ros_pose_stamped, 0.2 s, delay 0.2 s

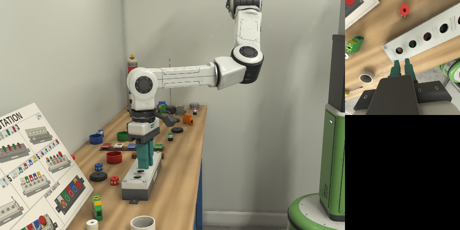R 629 513 96, 0 0 -100, -29 -96 0, 15. Base. Camera 435 1451 459, 12 -97 -23, -99 -12 -3
pose: {position: {x: 0.6290, y: 0.5135, z: 0.0962}, orientation: {x: 0.989, y: -0.147, z: 0.001, w: 0.001}}
gripper: {position: 0.0155}
base: {forward: 0.0000, left: 0.0000, turn_left: 0.000}

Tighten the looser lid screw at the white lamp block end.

pose: {position: {x: 0.6286, y: 0.5419, z: 0.0783}, orientation: {x: 1.000, y: -0.006, z: 0.001, w: -0.001}}
base: {forward: 0.0000, left: 0.0001, turn_left: 0.000}
